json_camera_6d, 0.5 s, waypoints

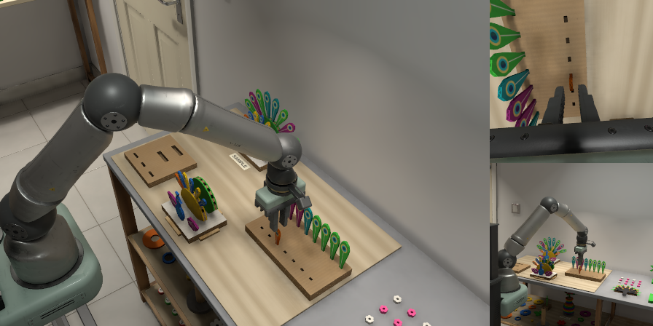R 81 144 1154, 0 76 65, -82 37 -43, 19. Camera 971, 0 -76 -65
{"arm": {"position": [0.081, 0.144, 1.154], "rotation": [0.569, 0.535, -0.624, -0.822, 0.370, -0.432], "gripper": 0.019}}

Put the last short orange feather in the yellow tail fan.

{"arm": {"position": [0.081, 0.169, 1.175], "rotation": [0.570, 0.535, -0.624, -0.822, 0.371, -0.432], "gripper": 0.019}}
